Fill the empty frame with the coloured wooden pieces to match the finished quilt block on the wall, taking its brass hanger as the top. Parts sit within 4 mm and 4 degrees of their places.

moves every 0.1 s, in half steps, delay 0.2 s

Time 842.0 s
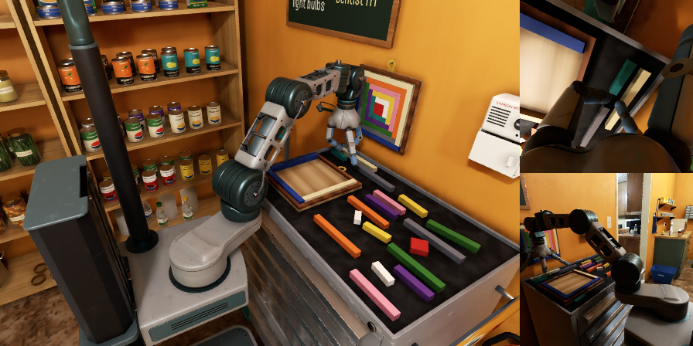C532 R570638507500600500599500512015t500506643i628500634m500540661r372500634e517572458

Rt500513488m500515500
Rt500510490m500513499
Rm500513498
Rm500512498
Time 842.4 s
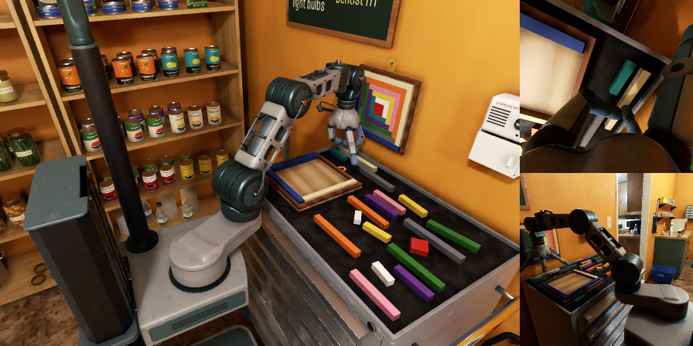C532 R570638507500600500599500512015t500525625i629500634m500559662r371500633e517572458

Rm500512497
R500502500m500511497
R500512500m500510497
R500526500
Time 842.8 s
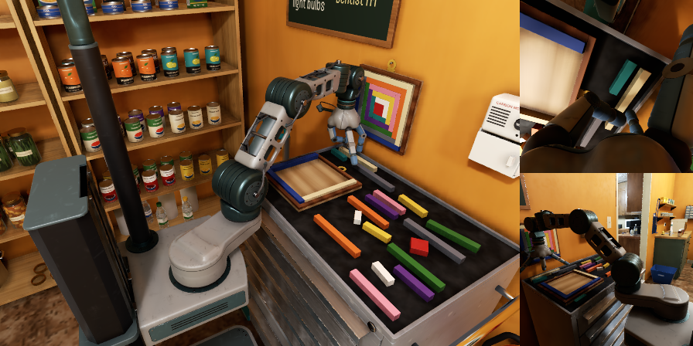C532 R570638507500600500599500512025t500529621i629500634m500573660r371500633e518572458

R501534502
R500534500
R488522493
R477508487
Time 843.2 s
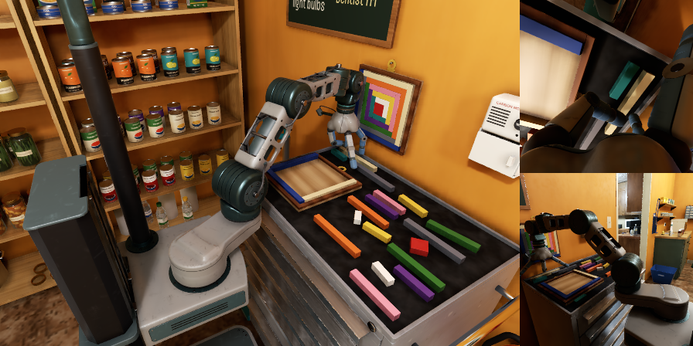C532 R570642508500600500599500512033t500529621i629500634m500580658r371500633e518572458

R470500484
R476498485
R487492492m500499501
R499484498
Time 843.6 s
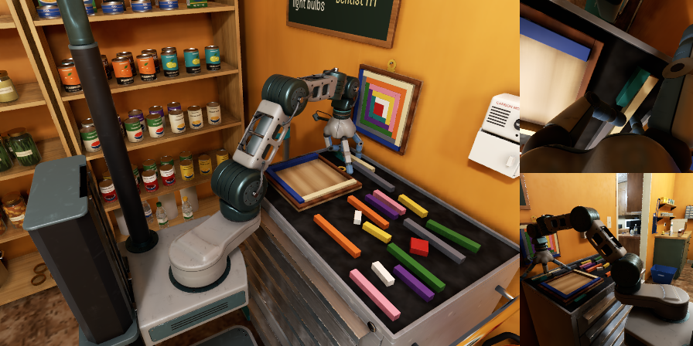C532 R565645505500600500599500512034t500529621i629500634m500581657r371500633e513568455

R503470501m500499500
R501462502
R500472500
hold
